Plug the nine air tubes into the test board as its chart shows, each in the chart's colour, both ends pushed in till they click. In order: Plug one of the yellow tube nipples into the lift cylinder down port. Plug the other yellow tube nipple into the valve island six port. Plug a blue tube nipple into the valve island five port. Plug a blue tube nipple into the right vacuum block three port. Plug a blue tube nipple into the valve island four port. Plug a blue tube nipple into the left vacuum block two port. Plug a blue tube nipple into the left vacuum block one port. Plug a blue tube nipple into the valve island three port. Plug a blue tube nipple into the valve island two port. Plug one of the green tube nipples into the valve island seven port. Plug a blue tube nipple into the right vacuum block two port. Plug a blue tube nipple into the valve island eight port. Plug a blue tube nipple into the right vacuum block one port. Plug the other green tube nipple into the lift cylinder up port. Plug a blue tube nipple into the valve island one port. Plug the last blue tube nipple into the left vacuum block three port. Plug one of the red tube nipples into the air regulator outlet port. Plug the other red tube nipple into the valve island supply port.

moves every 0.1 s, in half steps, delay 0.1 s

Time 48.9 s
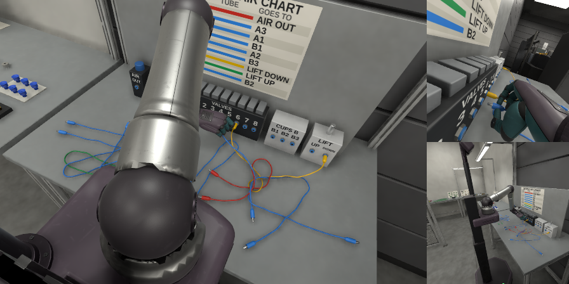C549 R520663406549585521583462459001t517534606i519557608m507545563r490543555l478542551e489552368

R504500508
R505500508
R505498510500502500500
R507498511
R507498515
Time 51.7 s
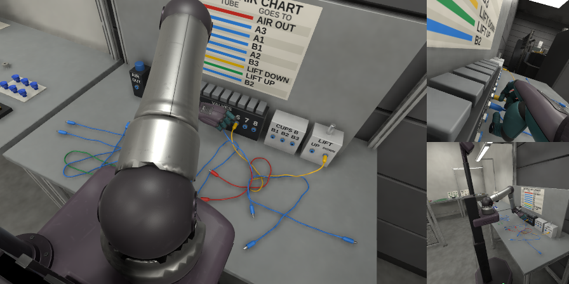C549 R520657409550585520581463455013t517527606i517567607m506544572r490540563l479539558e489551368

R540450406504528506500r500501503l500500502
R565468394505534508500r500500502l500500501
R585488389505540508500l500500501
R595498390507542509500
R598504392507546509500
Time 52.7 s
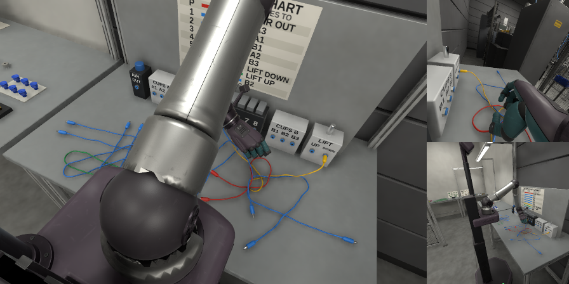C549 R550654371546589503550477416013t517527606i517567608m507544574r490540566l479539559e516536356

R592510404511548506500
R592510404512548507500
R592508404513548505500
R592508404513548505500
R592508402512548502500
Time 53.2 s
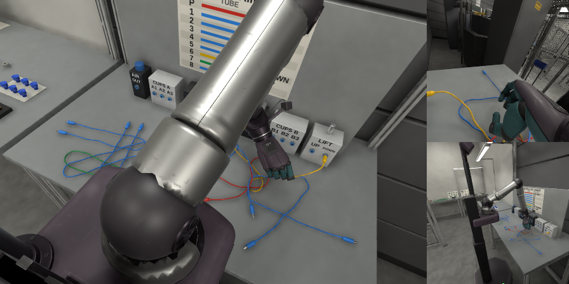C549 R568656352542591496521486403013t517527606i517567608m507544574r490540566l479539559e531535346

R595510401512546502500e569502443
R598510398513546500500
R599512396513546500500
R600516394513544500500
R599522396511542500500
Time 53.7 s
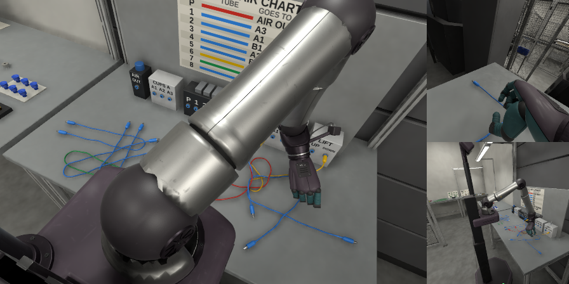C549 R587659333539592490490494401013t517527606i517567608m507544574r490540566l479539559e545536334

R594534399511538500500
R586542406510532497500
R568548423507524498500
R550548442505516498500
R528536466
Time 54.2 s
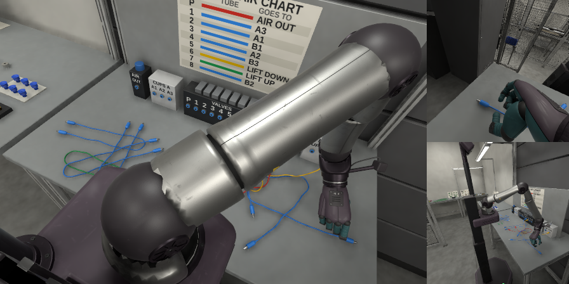C549 R603668315537592488468500405013t517527606i517567608m507544574r490540566l479539559e557544323

hold
R503506493
hold
hold
hold
hold
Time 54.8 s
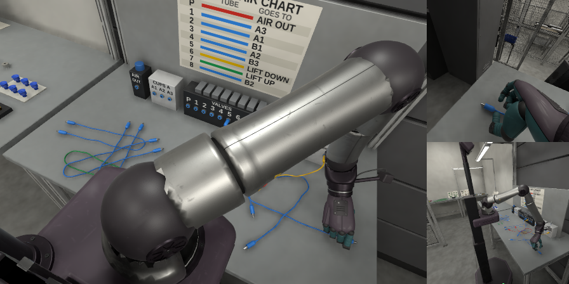C549 R604670314537592488468501405013t517527606i517567608m507544574r490540566l479539559e558546322

hold
hold
R496498500
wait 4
R507508494
R517516489
R523528485500502500500
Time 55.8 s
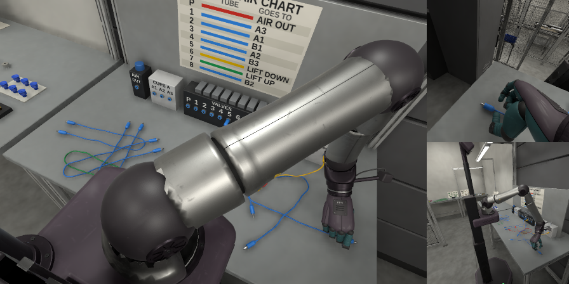C549 R605671313537592488468500405013t517527606i517567608m507544574r490540566l479539559e559547321

R525534486
R517536489
R508532495
hold
R499510497
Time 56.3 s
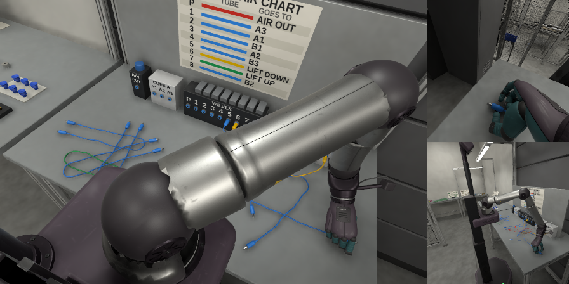C549 R608677312537592487467500406013t517527606i517567608m507544574r490540566l479539559e561554321

hold
Rt501499501
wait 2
Rt500504501i500496501
hold
R500504500i501496500
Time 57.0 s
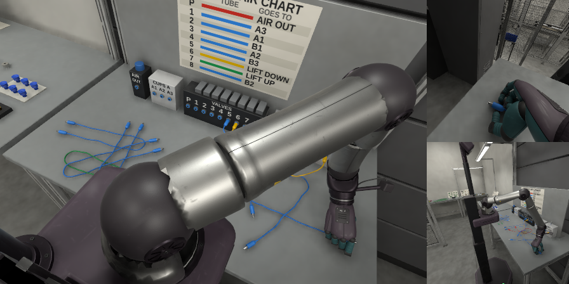C549 R608677311537592487467500406010t518530606i518564608m507544574r490540566l479539559e561554321

Rt500503500i501495500
Ri500495500
R499504497t499498501
Rt499496501i500496501
Ri500496501
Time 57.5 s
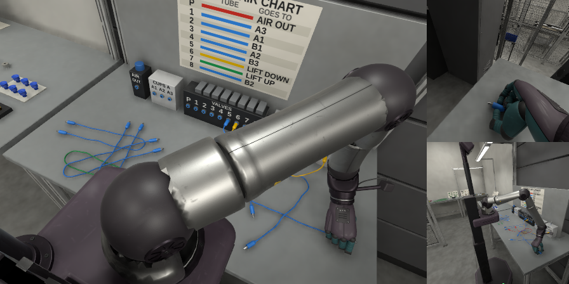C549 R609677311537592487467500406005t518531606i518558607m507544574r490540566l479539559e561554321

Ri500496501
Ri501496500
Rt500503499i500498499
Rt501510496i502493495m500500497r500500498l500500498
Rt501516493i502488491r500500497
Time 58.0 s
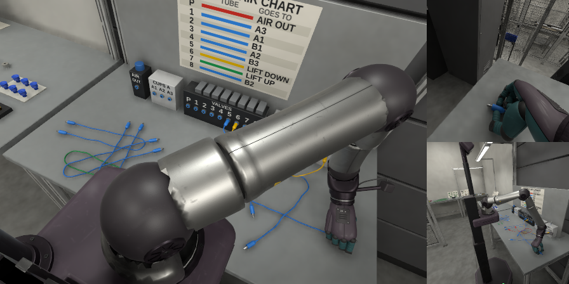C549 R609677311537592487467501406003t518532605i519555607m507544574r490540566l479539559e561554321

Rt501515493i503487491m500500497l501500497
Rt501515493i502484491m500500497r500500497
Rm500500497r500500497l501501498
Rm500500497r500500497l501500498
Rm500500497r500500497l500500498
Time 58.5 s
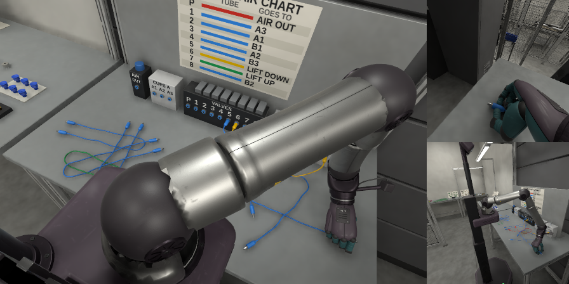C549 R609677312537592487467500406001t518534606i519555607m507544568r490540561l479540555e561554321

hold
Rm500500497r500501497l500500498
R496502499
R496500499m500500497l500501498
R496486500
R494464504t501515492m500501498r499501499
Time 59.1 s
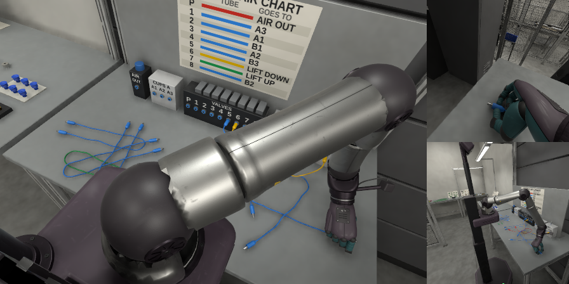C549 R609677312537592487467500406001t518534606i519555608m507544564r491541557l479540552e561554321

R491436514500492500500t501513493i503486491l500501499e480442507
R485410524500476500500t500508495i502490494
R474406540500462500500t500505497i502492496r500501499l500501499
R465416553500454500500
R459436564500452500500i501492495r500502499
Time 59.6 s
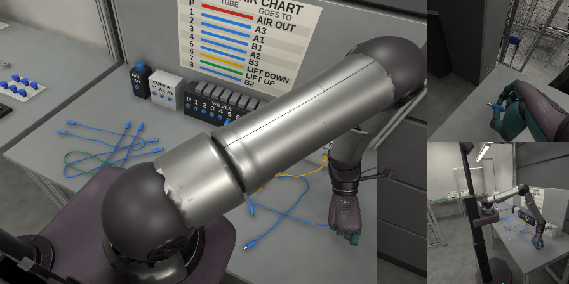C549 R606664316538592492479501402002t518534606i520555609m507545563r490542556l478542551e555539323

R457454569500450500500
R457468569500450500500
R457478569500448500500
R457484569500448500500
R457488569500450500500
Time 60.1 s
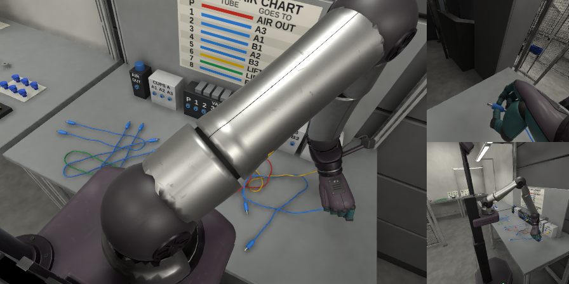C549 R599656330539592505513500401002t518534606i519556608m507545563r490543556l478542551e545529328

R458492567500450500500
R458494565500450500500
R458496565500448500500
R460496566501448498500
R459498568501448498500
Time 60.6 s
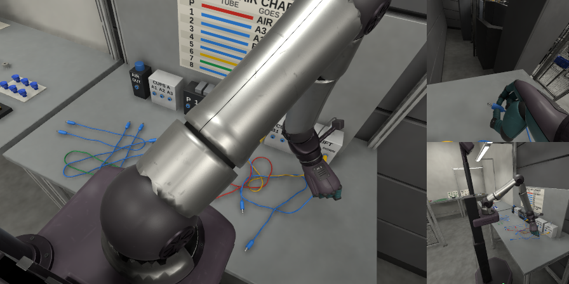C549 R591654344535592518546500411002t518534606i519556608m507545563r490543556l478542551e538526334

R459498568500450500500
R459498570500450500500
R457500574502450501500
R456502577502448501500
R454506583500448500500
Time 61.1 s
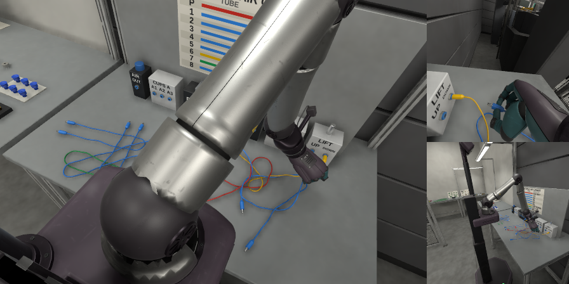C549 R582654358527592529573500432002t518534606i519556608m507545563r490543556l478542551e532524339

R457520586500450500500
R462540588500456500500
R476548581500466500500
R488544570502478501500
R499528549t500506496i502490494
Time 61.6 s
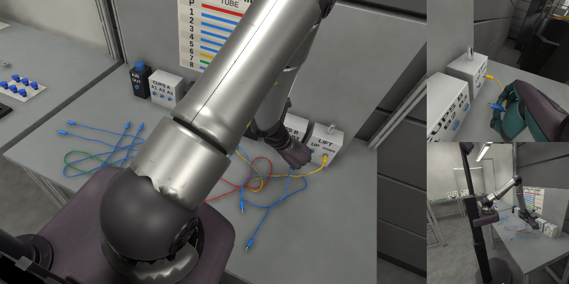C549 R575660376517592535590500456002t518534606i519556608m507545563r490543556l478542551e529531345

R502514529t500505497i502491495
hold
R501500503
hold
hold
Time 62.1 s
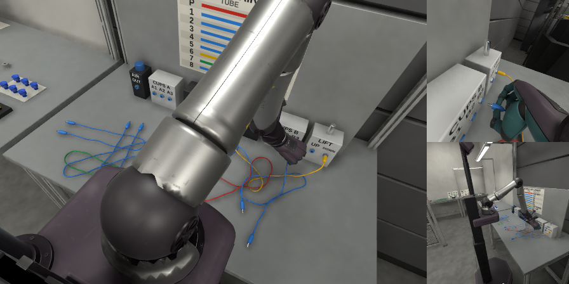C549 R575663381516592536591501459002t518534606i519556608m507545563r490543556l478542551e530533347

hold
hold
hold
hold
R501500496
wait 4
R502498501498508499500
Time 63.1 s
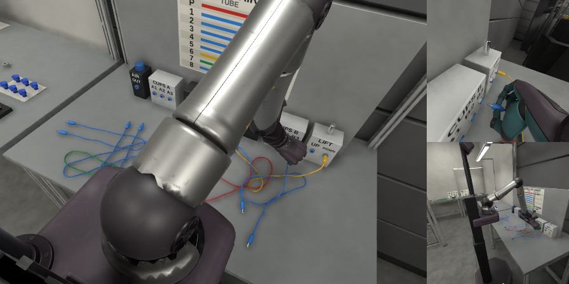C549 R576663381516592536591501459002t518534606i519556608m507545563r490543556l478542551e530533346

R504498501496514500500
R504500506496514500500
R504500508
R504500508
R505498510
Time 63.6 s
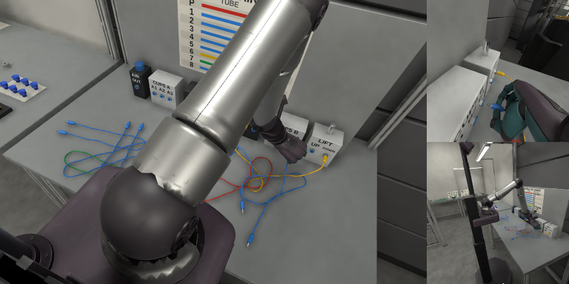C549 R576663382518593533588500453002t518534606i519556608m507545563r490543556l478542551e529534347

R506498513
R507498515
R506498517
R506498519
R505498521t501506497i501490494
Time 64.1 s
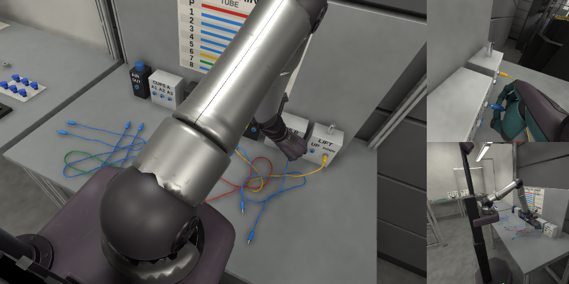C549 R578663385518593533588500453002t517534606i519556608m507545563r490543556l478542551e530535348

R505498521t502508496i502488493
R503498520t502509495i503487492
R503498520t502511494i503486490
R502498518t503512493i504484489
R501498513t503514492i504483488
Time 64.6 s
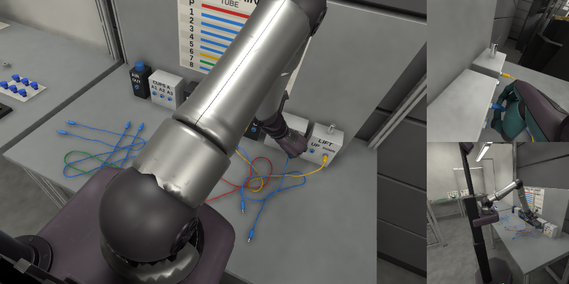C549 R578663387518593533588500453001t517534606i519556608m507545563r490543556l478542551e530536348

hold
Ri504483489
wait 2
R499498508t502507497i502491495
R497498503t501500500i500499500
R496498500t500497501i500502500
R494498498t500495501i499503500
Rt500491501i499510499m500499503r500499502l500499501
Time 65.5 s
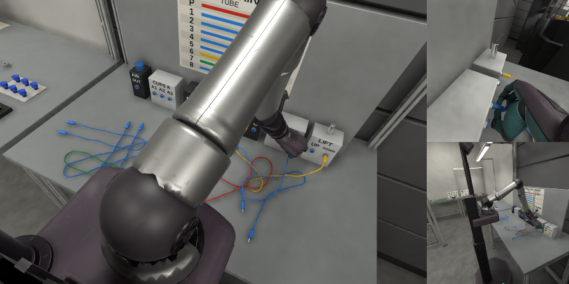C549 R578663387518593533588500453005t516532606i518559609m507545563r490543556l478542551e530536348

R494496493t500494500i499510498m500499507r500496504l501497503
R493476485t501498500i499509499m500498507r500499505l500499504
R483454477i500502500m499499507r500499503l500499503
R454436474i500499501m499500505r500501505l500501504
R420432479l501499504
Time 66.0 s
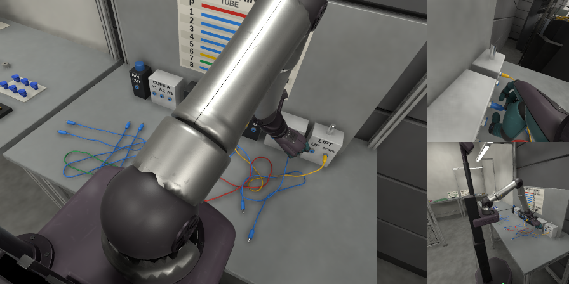C549 R576659385518593533588500453014t517527607i517569607m506543571r490541561l478540555e528530346

R386444491m500501502l501499504
R366462503500498500500r500500502
R356482514
R352494519499496502500r500499501
R352500523500496500500r500499501
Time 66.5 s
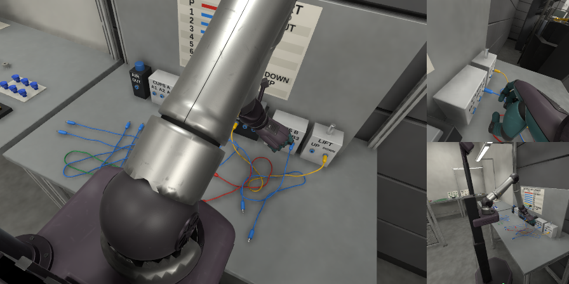C549 R554651385518593533589500454014t517527607i517568608m506544574r490541565l479539559e516522347

R350504525500494500500
R350506525500494500500
R351506527500492500500
R351506527500492500500
R352506525500490500500
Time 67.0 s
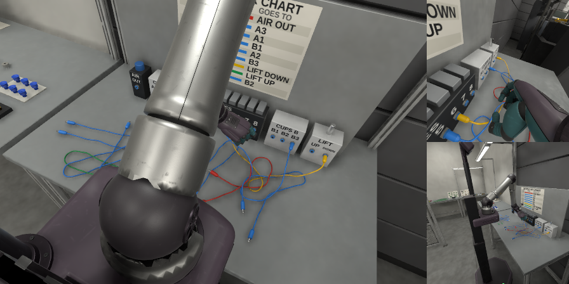C549 R524651390516593534591500458014t517527607i517568608m506544574r490540566l479539559e503524354

R352506525500490500500
R353506526502488501500
R353506526502488501500
R352506525502486501500
R352506525502484501500
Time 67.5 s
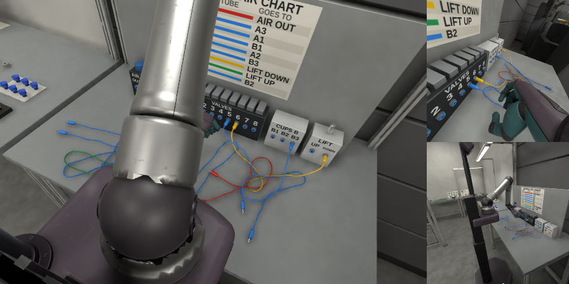C549 R492653397514592536594499465014t517527607i517568608m506544574r490540566l479539559e489529359

R352506525502484501500
R353506526500484500500
R353506526500484500500
R352508525500484500500
R352510525502484501500
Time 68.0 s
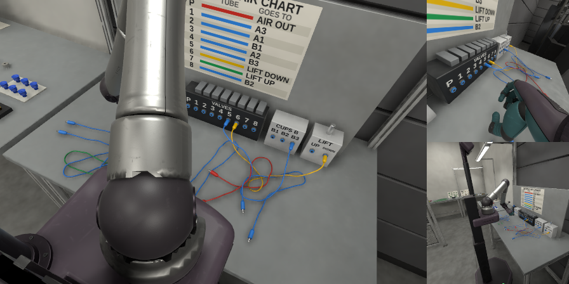C549 R463654403510592537597499475014t517527607i517568608m506544574r490540566l479539559e474536362

R354518524502484501500
R357528523502486501500
R368544521502486501500
R380560519502488501500
R408566512502490501500
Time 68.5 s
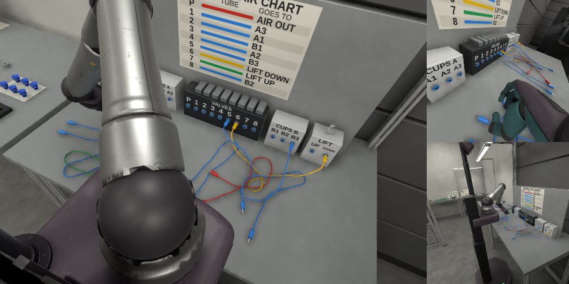C549 R438660408507592538599499484014t517527607i517568608m506544574r490540566l479539559e457550363

R435562508502492501500
R464544504
hold
R494508498
hold
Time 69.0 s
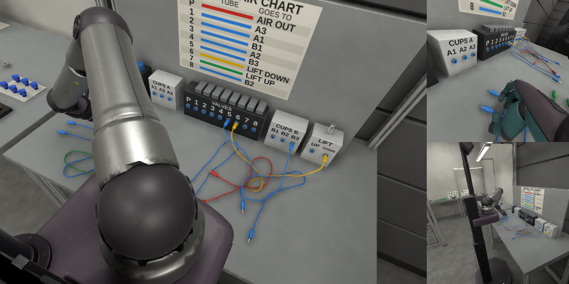C549 R427669409505592539599499488014t517527607i517568608m506544574r490540566l479539559e450559363

hold
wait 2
R503506510
R504516518
R505528527
R503534527500498500500
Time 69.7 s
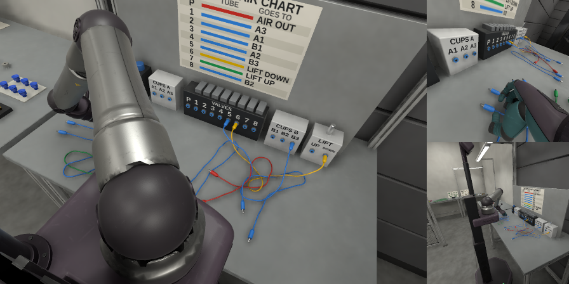C549 R427672412505592539599500488014t517527607i517568608m506544574r490540566l479539559e450562363

R502536518e489534496
R503530510
R502520501
hold
Rt500499500
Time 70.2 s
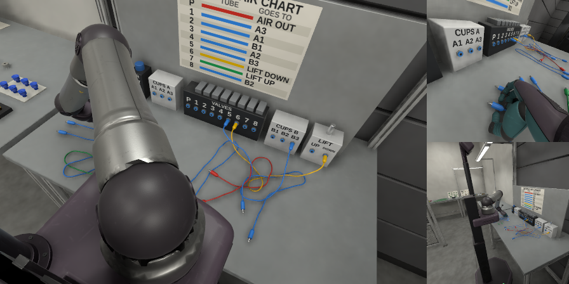C549 R427677414505592539599500489013t518528606i517568608m506544574r490540566l479539559e449567363

Ri500499500
R501504498
hold
Rt500504501i501495500
R501504498
Ri500495500
Rt500503500i500495500
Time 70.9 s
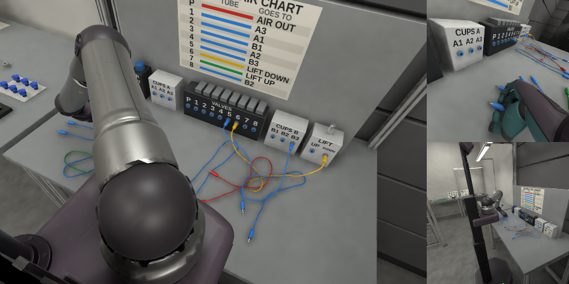C549 R427677415505592539599500489009t518530606i518563608m506544574r490540566l479539559e448567363

Ri500495500
R503504497t499502500
Rt499503501i500496501
Rt499502501i500501501
Rt500504498i501495498m500500499r500500499l500500499
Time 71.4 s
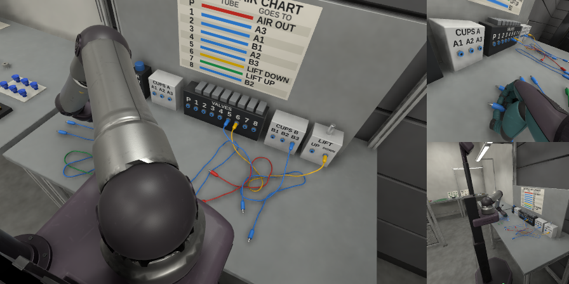C549 R428677415505592539599500489003t518533606i518558608m506544574r490540566l479539559e449567363

Rt501510494i502490493m500500497r500500497l501500498
Rt501515491i503485490l501500497
Rt501514493i503487492m500500497r500500497
Rt501515493i503486492m500500497r500500497l501500497
Rm500500497r500500497
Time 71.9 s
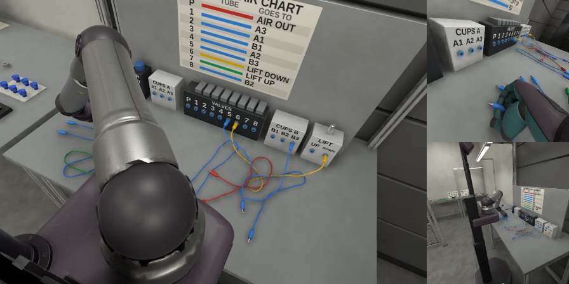C549 R428677415505592539599500489000t518535605i519557606m506544570r490540562l479539556e448567363

Ri503485492m500500497r500500497l500500498
Rm500500497r500500497l500500498
hold
R500500496m500500497r500501498l500501498
R501494496
